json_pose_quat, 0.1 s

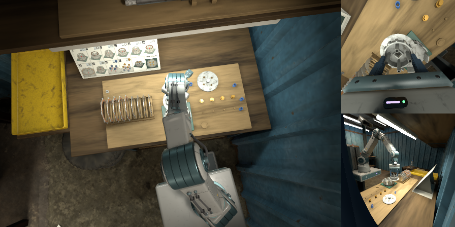R 531 42 152, 1 0 -100, -73 -68 -1, 66. Base. Camera 284 122 1128, 18 -5 -98, -23 -97 0
{"arm": {"position": [0.531, 0.042, 0.152], "rotation": [0.001, -0.916, 0.400, -0.006], "gripper": 0.066}, "base": [0.000, 0.000, 0.000]}

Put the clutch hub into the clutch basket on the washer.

{"arm": {"position": [0.490, 0.029, 0.144], "rotation": [0.000, -0.908, 0.419, -0.001], "gripper": 0.058}, "base": [0.000, 0.000, -0.001]}
